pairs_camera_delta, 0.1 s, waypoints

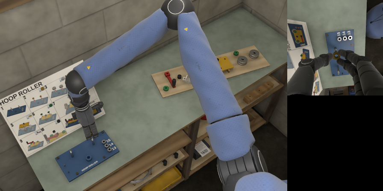R -238 156 1511, 4 63 78, 42 70 -58, 11, tips 0 -17 177, 15 18 178, -15 16 178. Base. Camera 1407, -2 -62 -79

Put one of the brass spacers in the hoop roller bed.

position x=+1 y=+8 z=+10 rotation rx=+0.1 ry=-0.4 rz=+0.3 grip=-11 thumb thumb_x=+0 thumb_y=+9 thumb_z=-3 index index_x=+0 index_y=-10 index_z=-4 middle middle_x=+0 middle_y=-7 middle_z=-3 | base forward=+0 left=+0 turn_left=+0.0
